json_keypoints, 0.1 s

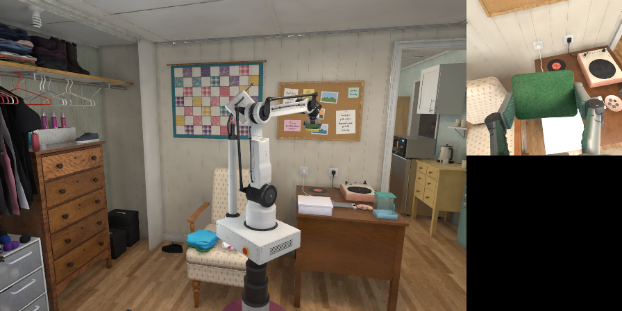R 661 158 1411, 64 50 -58, 61 -79 0, 85. Base. Camera -956 -1072 1528, 59 79 -17, 80 -59 0
{"arm": {"points": [583.8, 97.7, 1480.4, 629.0, 199.2, 1411.1, 693.3, 116.5, 1411.2]}, "base": [0.0, 0.0, 0.000]}

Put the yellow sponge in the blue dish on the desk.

{"arm": {"points": [584.8, 99.8, 1479.8, 630.7, 200.5, 1410.1, 694.2, 118.1, 1410.5]}, "base": [16.0, -18.5, -0.077]}
